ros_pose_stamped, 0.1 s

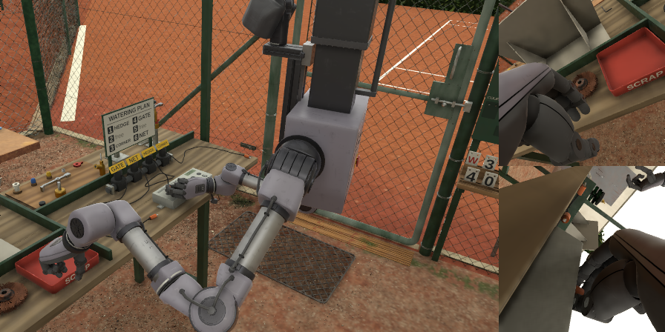R 574 -154 67, 100 2 -2, -2 99 10, 7, tips 14 36 124, 22 59 126, 5 57 125, -12 42 56, -28 40 51. L 509 453 165, 0 -4 -100, -100 0 0, 32, tips 15 -23 124, 23 -71 125, 5 -70 125, -11 -40 66, -27 -38 59. Base. Camera -122 1054 893, 27 -85 -46, -94 -34 7
right_pose: {position: {x: 0.5740, y: -0.1539, z: 0.0669}, orientation: {x: 0.029, y: 0.714, z: 0.044, w: 0.698}}
right_gripper: {position: 0.0075}
right_thumb: {thumb_x: 0.0144, thumb_y: 0.0355, thumb_z: 0.1242}
right_index: {index_x: 0.0215, index_y: 0.0593, index_z: 0.1257}
right_middle: {middle_x: 0.0050, middle_y: 0.0567, middle_z: 0.1251}
right_ring: {ring_x: -0.0117, ring_y: 0.0421, ring_z: 0.0561}
right_little: {little_x: -0.0277, little_y: 0.0397, little_z: 0.0510}
left_pose: {position: {x: 0.5093, y: 0.4532, z: 0.1654}, orientation: {x: 0.708, y: -0.706, z: 0.013, w: 0.012}}
left_gripper: {position: 0.0323}
left_thumb: {thumb_x: 0.0153, thumb_y: -0.0230, thumb_z: 0.1242}
left_index: {index_x: 0.0226, index_y: -0.0705, index_z: 0.1253}
left_middle: {middle_x: 0.0050, middle_y: -0.0700, middle_z: 0.1252}
left_ring: {ring_x: -0.0113, ring_y: -0.0404, ring_z: 0.0660}
left_little: {little_x: -0.0271, little_y: -0.0380, little_z: 0.0593}
base: {forward: 0.0000, left: 0.0000, turn_left: 0.000}

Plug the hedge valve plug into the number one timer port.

right_pose: {position: {x: 0.5724, y: -0.1555, z: 0.0587}, orientation: {x: 0.028, y: 0.716, z: 0.044, w: 0.696}}
right_gripper: {position: 0.0004}
right_thumb: {thumb_x: 0.0185, thumb_y: 0.0635, thumb_z: 0.1122}
right_index: {index_x: 0.0205, index_y: 0.0433, index_z: 0.1197}
right_middle: {middle_x: 0.0050, middle_y: 0.0447, middle_z: 0.1181}
right_ring: {ring_x: -0.0117, ring_y: 0.0430, ring_z: 0.0562}
right_little: {little_x: -0.0276, little_y: 0.0406, little_z: 0.0511}
left_pose: {position: {x: 0.5088, y: 0.4530, z: 0.1653}, orientation: {x: 0.708, y: -0.706, z: 0.013, w: 0.012}}
left_gripper: {position: 0.0325}
left_thumb: {thumb_x: 0.0153, thumb_y: -0.0225, thumb_z: 0.1244}
left_index: {index_x: 0.0226, index_y: -0.0703, index_z: 0.1255}
left_middle: {middle_x: 0.0050, middle_y: -0.0702, middle_z: 0.1253}
left_ring: {ring_x: -0.0113, ring_y: -0.0406, ring_z: 0.0662}
left_little: {little_x: -0.0269, little_y: -0.0382, little_z: 0.0595}
base: {forward: 0.0002, left: -0.0001, turn_left: 0.000}
